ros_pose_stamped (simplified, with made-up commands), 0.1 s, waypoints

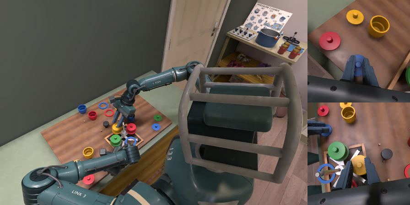R 485 -7 117, 0 51 -86, 100 0 0, 26. L 378 151 44, 54 31 -78, 50 -87 0, 16. Base. Camera 5 315 849, 44 -55 -71, -71 -70 9
right_pose: {position: {x: 0.4847, y: -0.0065, z: 0.1169}, orientation: {x: -0.683, y: -0.681, z: -0.188, w: 0.187}}
right_gripper: {position: 0.0264}
left_pose: {position: {x: 0.3781, y: 0.1508, z: 0.0444}, orientation: {x: -0.912, y: -0.243, z: -0.319, w: 0.085}}
left_gripper: {position: 0.0163}
base: {forward: 0.0000, left: 0.0000, turn_left: 0.000}

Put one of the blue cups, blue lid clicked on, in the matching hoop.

right_pose: {position: {x: 0.4968, y: -0.0211, z: 0.1306}, orientation: {x: -0.687, y: -0.677, z: -0.188, w: 0.185}}
left_pose: {position: {x: 0.3779, y: 0.1507, z: 0.0443}, orientation: {x: -0.912, y: -0.244, z: -0.318, w: 0.084}}
left_gripper: {position: 0.0004}
base: {forward: 0.0002, left: 0.0005, turn_left: 0.000}
